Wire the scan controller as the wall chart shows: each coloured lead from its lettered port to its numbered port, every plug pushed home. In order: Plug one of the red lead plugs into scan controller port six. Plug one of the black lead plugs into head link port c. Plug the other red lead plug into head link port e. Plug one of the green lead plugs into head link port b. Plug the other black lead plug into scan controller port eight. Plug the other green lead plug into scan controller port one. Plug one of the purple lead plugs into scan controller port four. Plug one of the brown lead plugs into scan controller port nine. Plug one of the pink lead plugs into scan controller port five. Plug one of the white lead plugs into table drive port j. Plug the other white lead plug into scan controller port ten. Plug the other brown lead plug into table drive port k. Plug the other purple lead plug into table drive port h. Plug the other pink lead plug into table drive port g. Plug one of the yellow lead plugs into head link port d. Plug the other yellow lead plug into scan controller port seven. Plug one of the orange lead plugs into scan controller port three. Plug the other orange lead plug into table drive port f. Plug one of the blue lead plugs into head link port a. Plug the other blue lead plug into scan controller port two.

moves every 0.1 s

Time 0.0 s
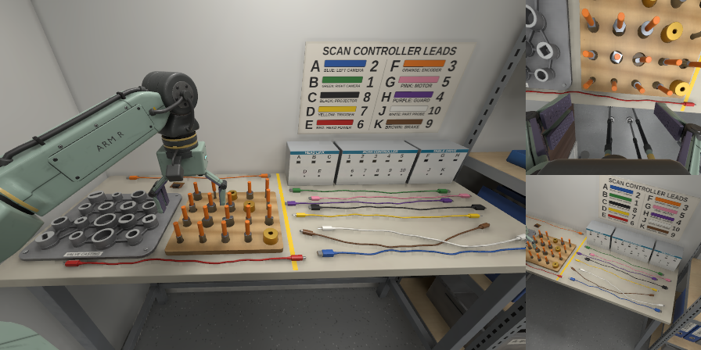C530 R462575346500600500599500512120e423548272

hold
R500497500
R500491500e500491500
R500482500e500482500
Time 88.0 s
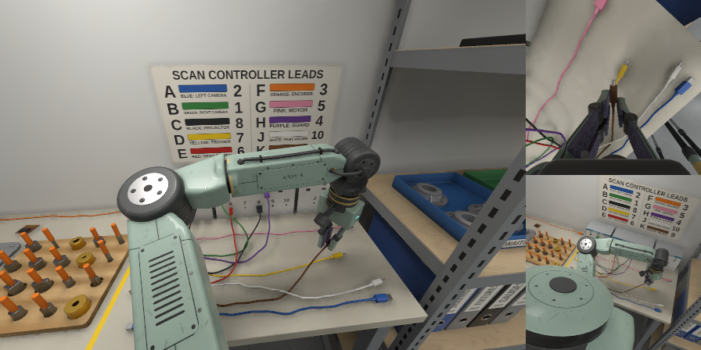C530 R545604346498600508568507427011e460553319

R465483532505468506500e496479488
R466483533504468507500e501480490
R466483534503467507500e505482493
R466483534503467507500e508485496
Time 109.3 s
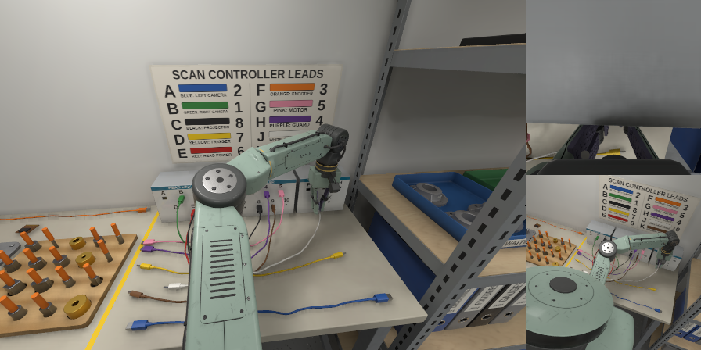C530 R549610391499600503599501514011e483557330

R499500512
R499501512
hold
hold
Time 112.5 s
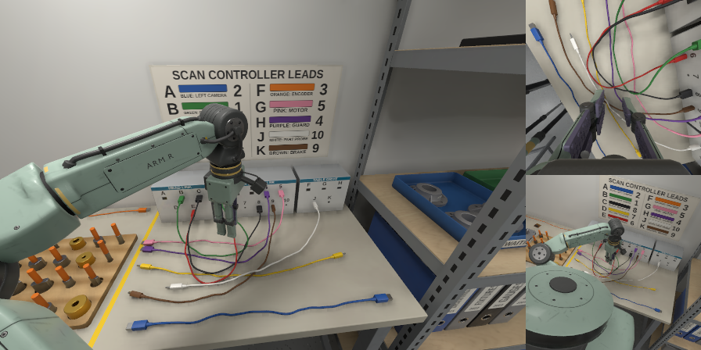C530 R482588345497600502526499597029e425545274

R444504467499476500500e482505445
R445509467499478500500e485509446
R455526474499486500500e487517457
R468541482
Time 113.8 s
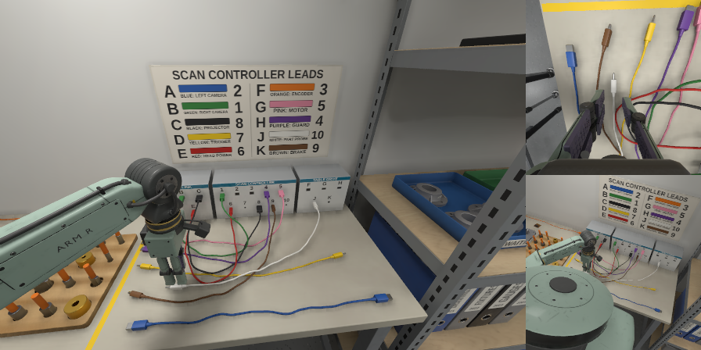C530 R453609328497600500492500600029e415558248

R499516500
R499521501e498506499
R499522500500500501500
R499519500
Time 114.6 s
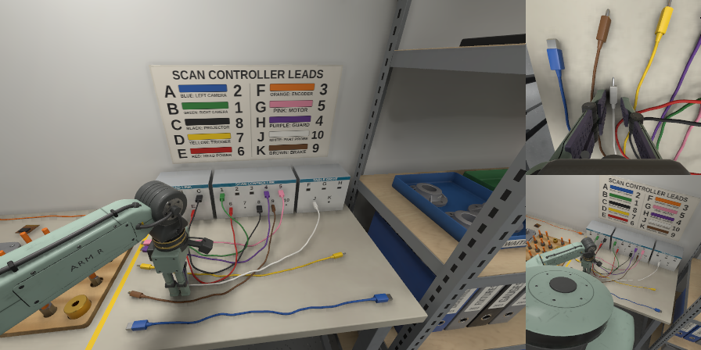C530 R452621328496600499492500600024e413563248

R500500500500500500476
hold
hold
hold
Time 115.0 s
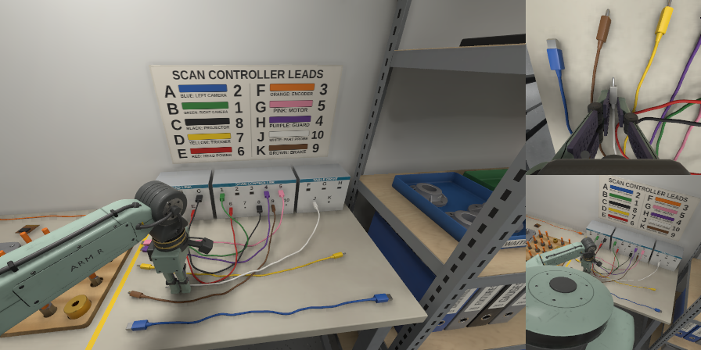C530 R452621328496600499492500600011e413563248

hold
hold
hold
hold
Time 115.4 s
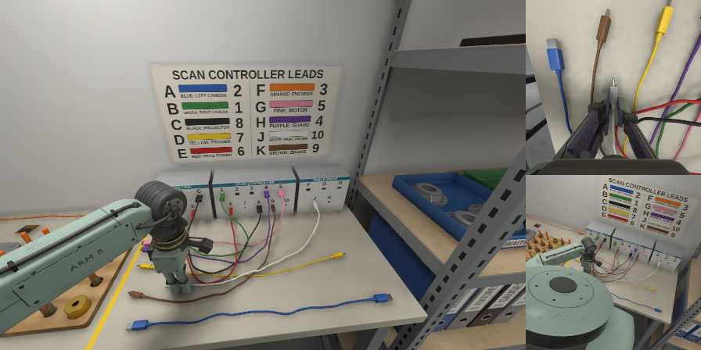C530 R452621328496600499492500600011e413563248

hold
hold
R500491500
R502482501500502500500
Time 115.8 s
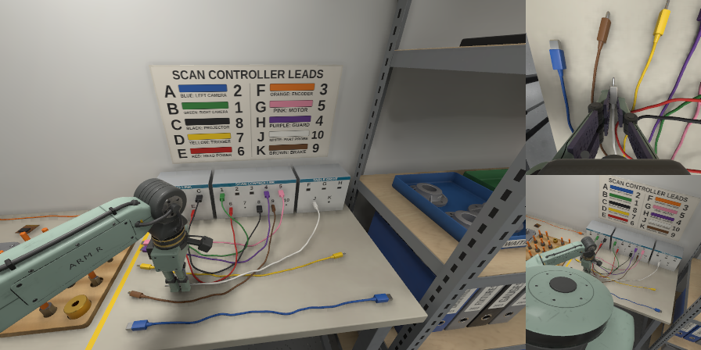C530 R452618328496600500492500600011e414562248

R509470506498510500500
R519464513496519500500
R535470523495526500500e512483549
R548480532494531501500e518484564
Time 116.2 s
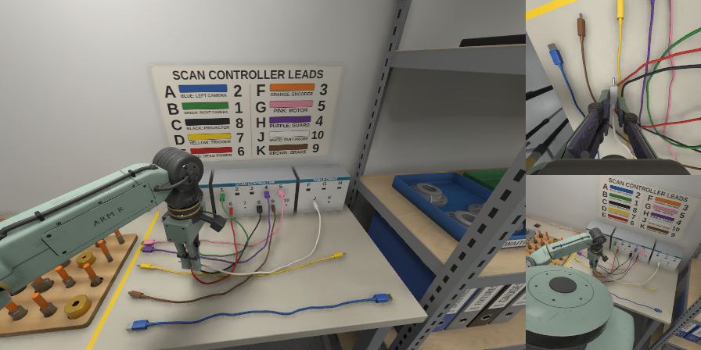C530 R463605335495600495522506597011e416557259

R556485537494533502500e526486573
R556487537495533503500
R555487535496533503500
R555486535496533503500
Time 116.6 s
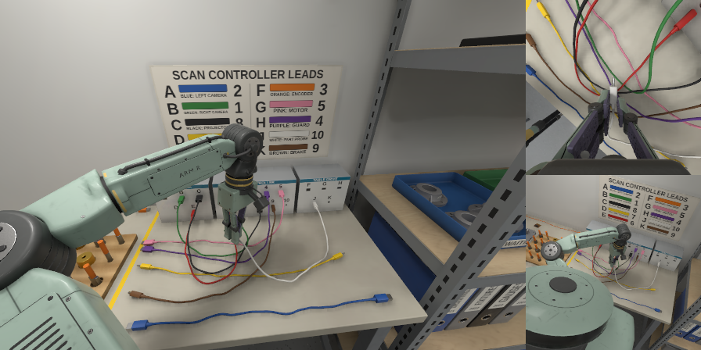C530 R487599351487599491565515574011e429552290

R556486536496532504500e549492557
R556487535497532505500e553491550
R557486535498533505500e557493545
R554487535499532505500e557496538
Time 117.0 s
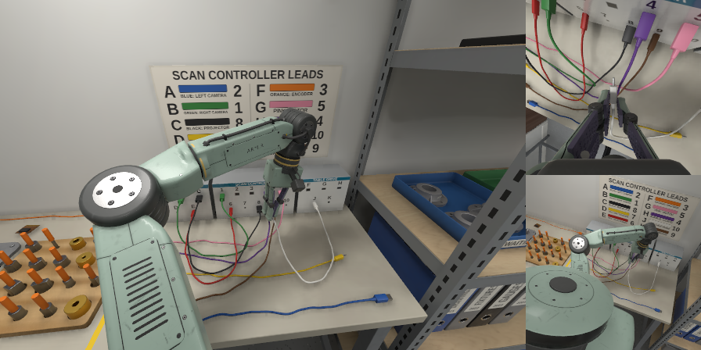C530 R511593366477597494591524535011e452549313

R546492532500527504500e550499529
R538499528501521503500e541501521
R525512524501512502500
R513523521
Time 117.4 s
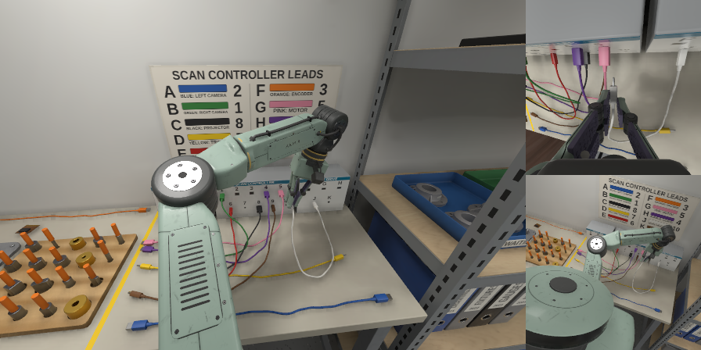C530 R525595377471596500595528510011e471550323

R504531518
R499533515
R498532513e499515505
R498527510e500511504
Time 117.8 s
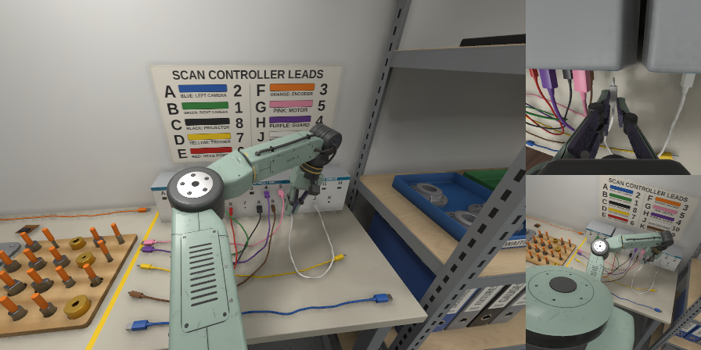C530 R526608384472596500595528511011e473557327

R499517506
R499507503
hold
hold
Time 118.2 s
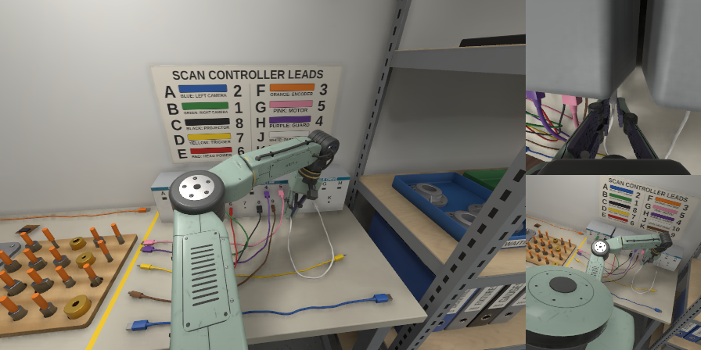C530 R525612385472596500595528511011e473559328

R500500500
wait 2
R500499503
R499499506501500499500
R499499508
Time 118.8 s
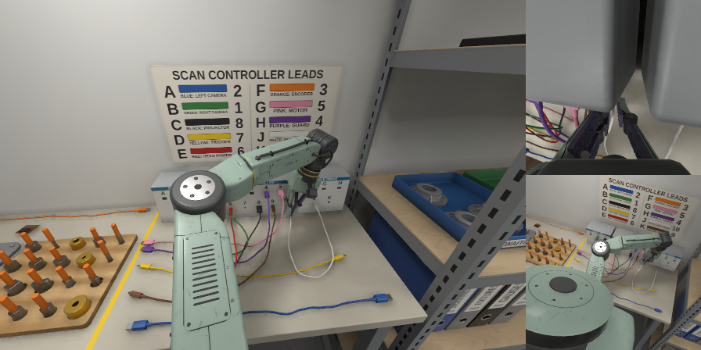C530 R525611386472596501596527511011e473559328

R499500509
R499500510
R499500511
R499500512
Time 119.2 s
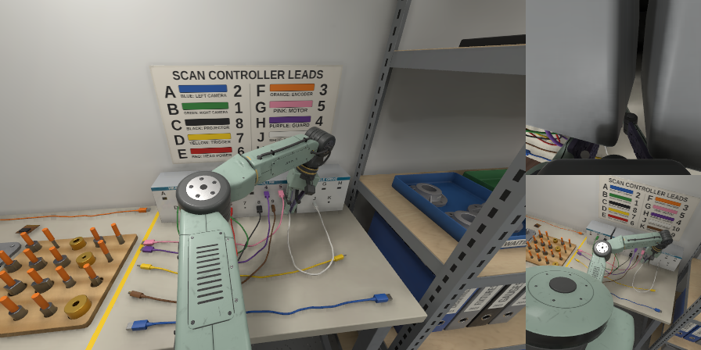C530 R525611390473596499596527511011e475560329

R499500511
R499501510
hold
R500501502
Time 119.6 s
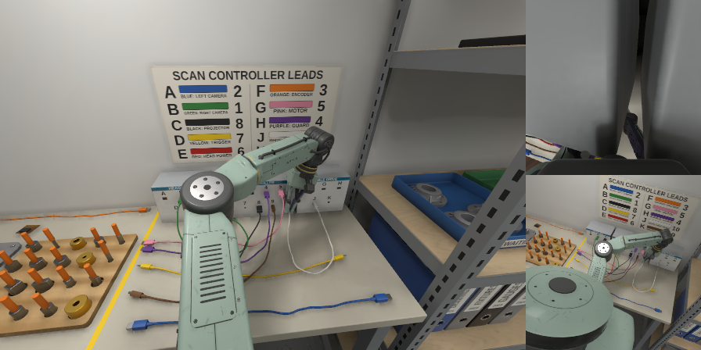C530 R525611391472596499596527511011e477561330

R500501499
R500500498
hold
hold
R500500499500500500510
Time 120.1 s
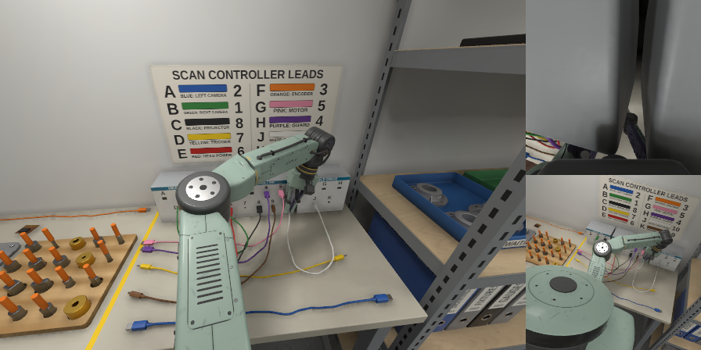C530 R525611391473596501596527511011e475560329

R501500499500500500507
hold
hold
R501496499
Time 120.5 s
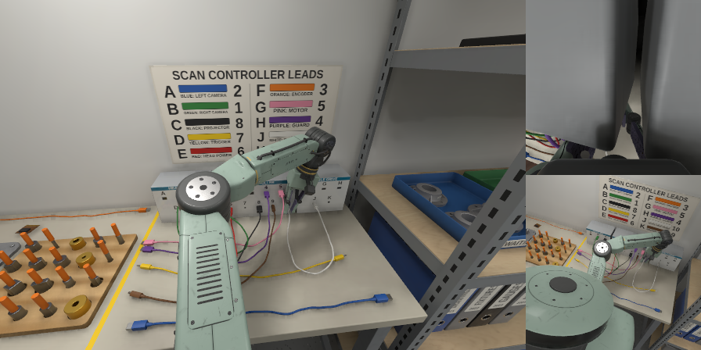C530 R525611390473596501596527511018e475560329

R503489496e503490498
R506476492500498500500
R507461489500495499500
R499455483500490498511
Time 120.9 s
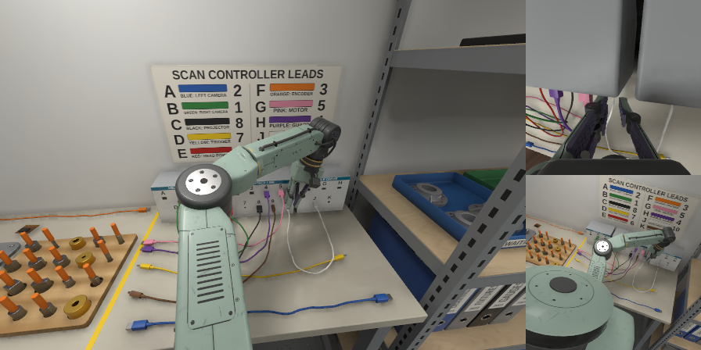C530 R527601387473596501595526514018e477555327

R481459476500484497500e479479485
R463472470500481496500e459483477
R451488466501480496500e446491471
R444498464501479496500e439497464
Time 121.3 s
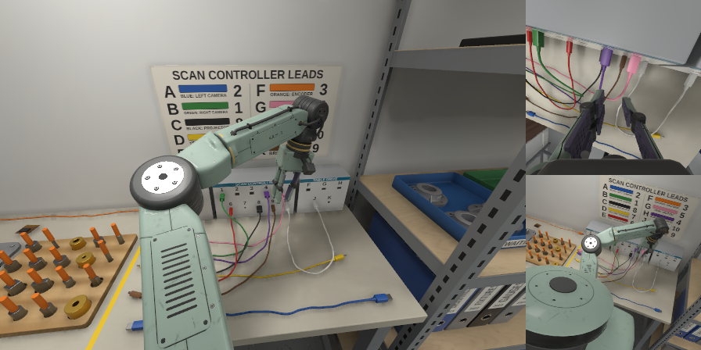C530 R514589375479598496590521538029e462548318

R442500464501479496500e441500460
R441500463501479496500e444501455
R444501463501480496500e450503452
R443501462501479496500e453504446
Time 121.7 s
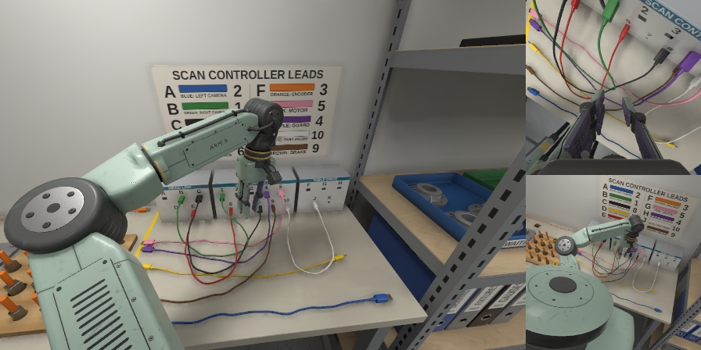C530 R490589360486599494576514564029e438548299

R442500462502479496500e458505443
R443500463502480497500e464506441
R443501463502479498500
R443501463503479498500
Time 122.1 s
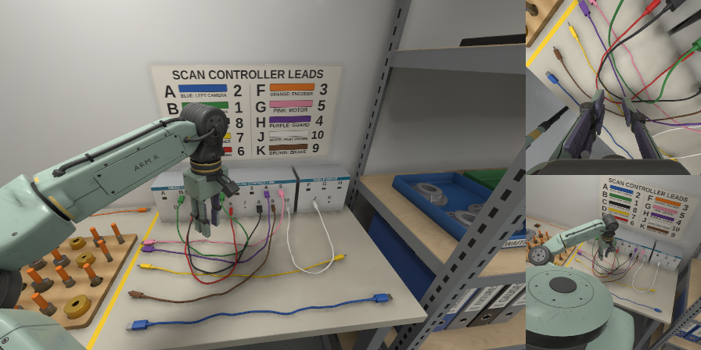C530 R466589344493600496554508584029e422551274

R442501462503479498500
R443502462503480498500e489499432
R444505463503480498500e496494431
R449516466503484499500e497506441
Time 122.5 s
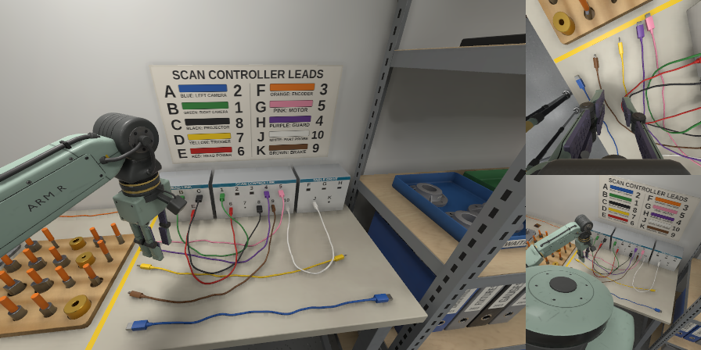C530 R442590328497600500526501596029e416553246

R460535475e494524459
R475545485e494527476
R489540494e496519490
R497527499e497513497
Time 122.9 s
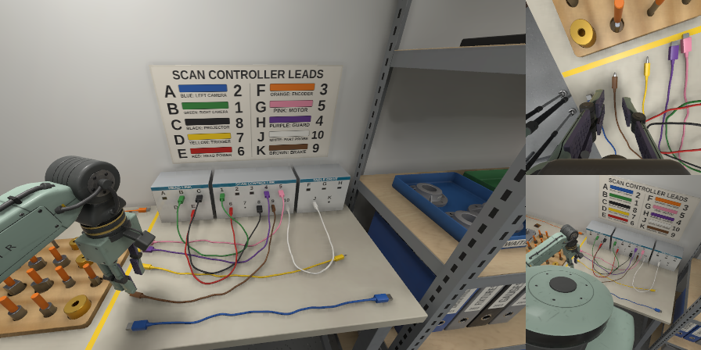C530 R431605320497600501520500598029e414562233

R500513500
hold
R500501500
hold
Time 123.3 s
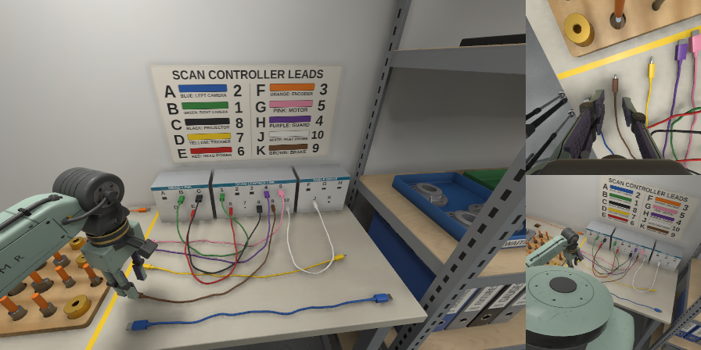C530 R431609320497600501520500598029e414564233

hold
hold
R500507501500499500495
R499515502
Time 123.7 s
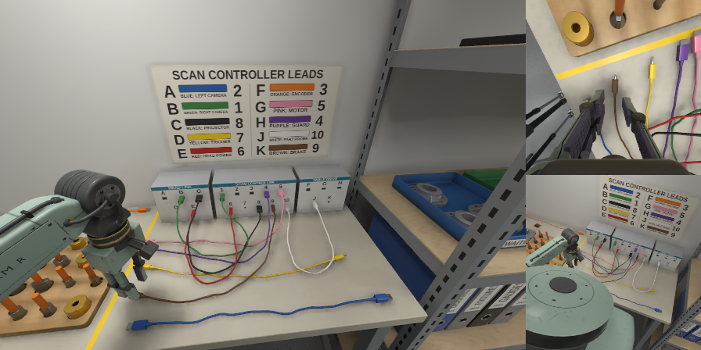C530 R430611321497600501519500598029e414564233

R499521503
R499522502
R499518501
R500514500
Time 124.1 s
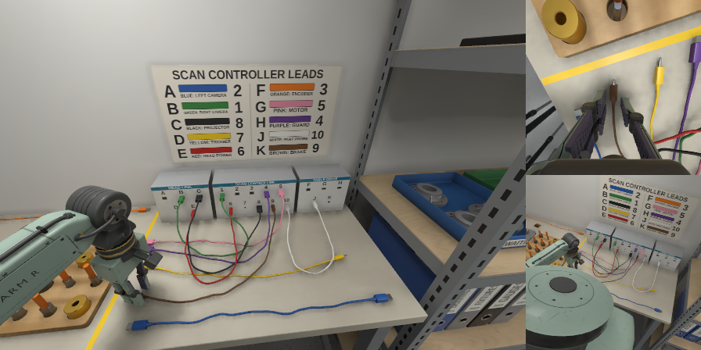C530 R430619321497600500519500598024e413569234

R500508500
hold
hold
R500500500500500501476
hold
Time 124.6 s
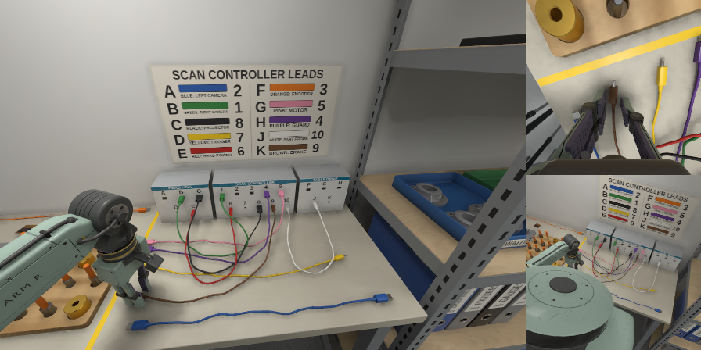C530 R430620321496600500519500598024e413570234

R500500500500500500500
hold
hold
hold
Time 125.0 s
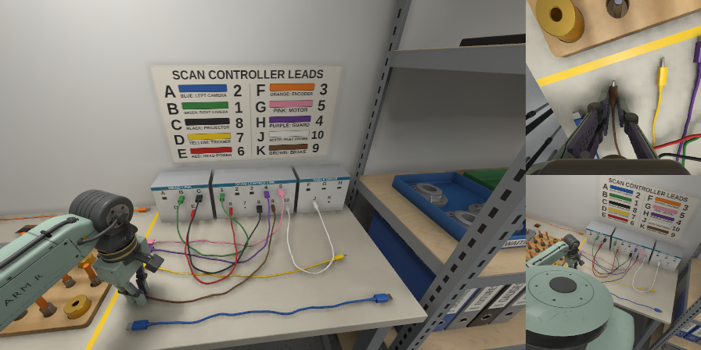C530 R430620321496600500519500598012e413570234

hold
hold
hold
hold
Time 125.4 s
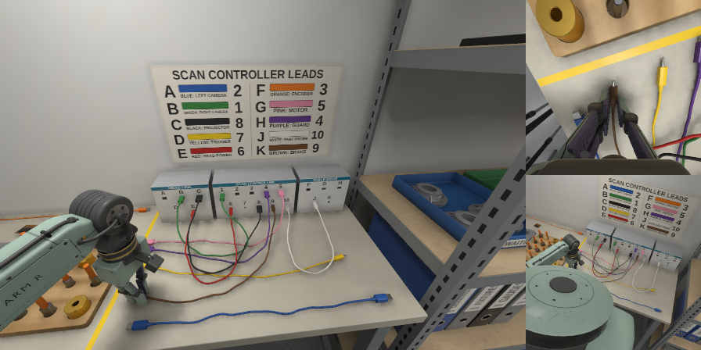C530 R430620321496600500519500598011e413570234

R500492500e501493499
R502482501500501500500e502488501
R511471504500505500500e502485508
R522466509500509500500e502483516
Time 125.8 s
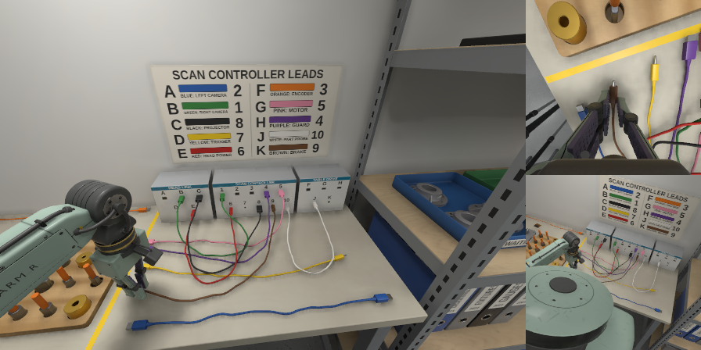C530 R432613322496600501522500598011e413566235

R539473518500513500500e502482530
R554484525500516500500e503485544
R561491528500517500500e504489550
R561491528500517499500e508489553
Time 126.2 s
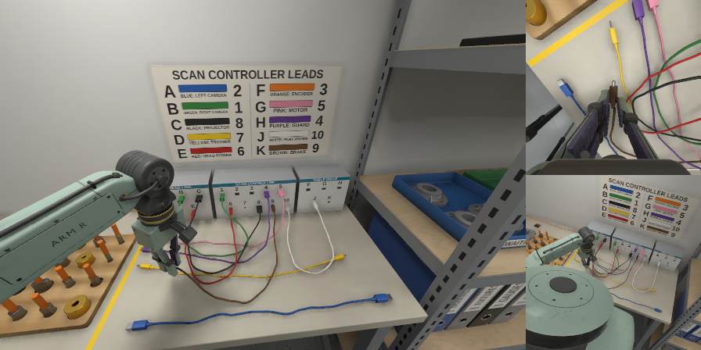C530 R449605330496600501540500592011e414559251

R562491529500517499500e512489556
R562491529500516499500e517489558
R563492529500516499500e522490558
R561491529501517500500e526491556
